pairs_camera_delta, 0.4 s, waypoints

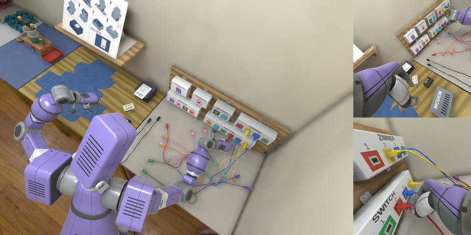R 328 145 1312, 36 -23 90, 83 52 -20, 0, tips 11 45 123, 16 52 125, 6 44 64, -10 42 57. L -448 -47 1124, -10 50 86, -77 51 -38, 15, tips 15 -25 124, 15 -68 125, 6 -43 75, -10 -40 67. Base. Camera 1251, 10 -50 -86

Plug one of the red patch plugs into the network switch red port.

R: position x=+0 y=-4 z=-1 rotation rx=+0.3 ry=+0.0 rz=-0.4 grip=+18 thumb thumb_x=+5 thumb_y=-20 thumb_z=+1 index index_x=-2 index_y=+21 index_z=-1 middle middle_x=+0 middle_y=-1 middle_z=+9 ring ring_x=+0 ring_y=-2 ring_z=+9 | L: position x=+0 y=+0 z=+0 grip=+1 thumb thumb_x=+0 thumb_y=+1 thumb_z=+0 index index_x=+1 index_y=+0 index_z=+0 middle middle_x=+0 middle_y=+0 middle_z=+0 ring ring_x=+0 ring_y=+0 ring_z=+0 | base forward=+0 left=+0 turn_left=+0.0
